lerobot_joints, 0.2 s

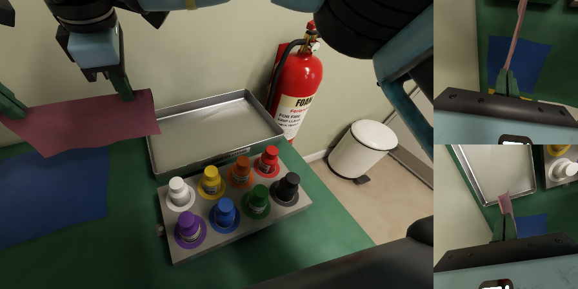R joints 148 -2 -94 69 -75 91 -21, 544 72 192, 16 1 -99, -99 -4 -16, 2. L joints 139 47 -81 101 96 -102 -33, 538 248 191, 17 0 -99, -99 -3 -17, 2. Torso joints 296. Base. Head -14 50. Camera 222 -18 391, 62 -15 -77, -24 -97 0
{"right_j1.pos": 147.9, "right_j2.pos": -1.9, "right_j3.pos": -93.6, "right_j4.pos": 69.4, "right_j5.pos": -74.8, "right_j6.pos": 90.7, "right_j7.pos": -21.1, "right_grip.pos": 2, "left_j1.pos": 138.7, "left_j2.pos": 47.2, "left_j3.pos": -80.6, "left_j4.pos": 101.4, "left_j5.pos": 95.8, "left_j6.pos": -102.1, "left_j7.pos": -33.4, "left_grip.pos": 2, "t1.pos": 295.5, "forward.pos": 0.0, "left.pos": 0.0, "turn_left.pos": 0.0, "pan.pos": -13.9, "tilt.pos": 50.1}

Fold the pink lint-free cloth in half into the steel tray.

{"right_j1.pos": 147.6, "right_j2.pos": 1.9, "right_j3.pos": -94.3, "right_j4.pos": 69.8, "right_j5.pos": -76.5, "right_j6.pos": 90.2, "right_j7.pos": -25.5, "right_grip.pos": 2, "left_j1.pos": 139.7, "left_j2.pos": 41.8, "left_j3.pos": -82.2, "left_j4.pos": 97.2, "left_j5.pos": 94.5, "left_j6.pos": -100.7, "left_j7.pos": -31.1, "left_grip.pos": 3, "t1.pos": 295.5, "forward.pos": 0.0, "left.pos": 0.2, "turn_left.pos": 0.0, "pan.pos": -13.9, "tilt.pos": 50.1}
